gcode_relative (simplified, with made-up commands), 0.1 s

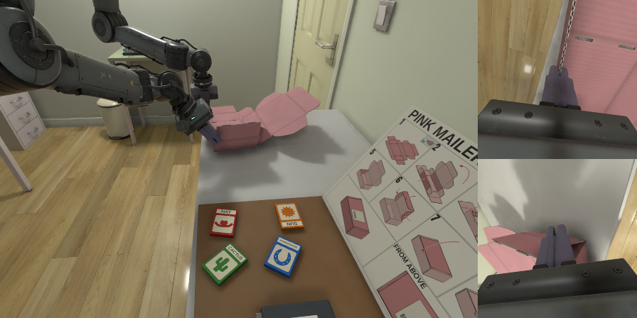R 320 -178 96, 58 1 -82, -82 0 -58, 4. L 307 63 59, 2 -1 -100, 100 4 2, 2. Base. Camera 269 -838 495, 15 80 -58, 98 -18 0

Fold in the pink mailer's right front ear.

T1 G91 G1 X1.0 Y13.4 Z8.4 A0.3 B4.2 C0.0 S7.4
T2 G91 G1 X0.0 Y0.0 Z0.0 A0.0 B0.0 C0.0 S0.0
